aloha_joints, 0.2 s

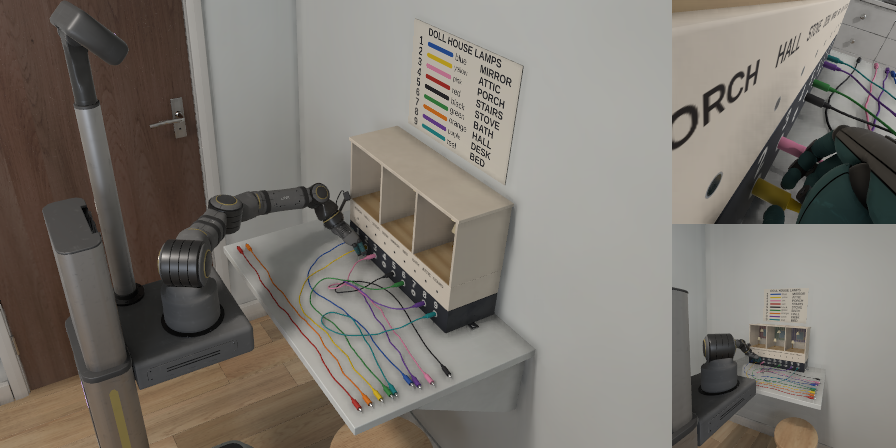R joints -58 95 -79 51 45 64 123, 624 171 24, 48 5 -88, -3 -100 -7, 9, tips 14 25 90, 15 55 91, 6 37 62. Torso joints 558. Base. Camera -234 -1272 1189, 40 74 -54, 88 -47 0
[-1.009, 1.657, -1.383, 0.899, 0.793, 1.110, 2.138, 0.11, 0.014, 0.025, 0.090, 0.015, 0.055, 0.091, 0.006, 0.037, 0.062, 0.558, 0.000, 0.000, 0.000]

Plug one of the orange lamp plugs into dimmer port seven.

[-1.066, 1.634, -1.392, 0.992, 0.810, 1.089, 2.085, 0.11, 0.014, 0.025, 0.090, 0.014, 0.054, 0.091, 0.006, 0.037, 0.062, 0.558, 0.000, 0.000, 0.000]
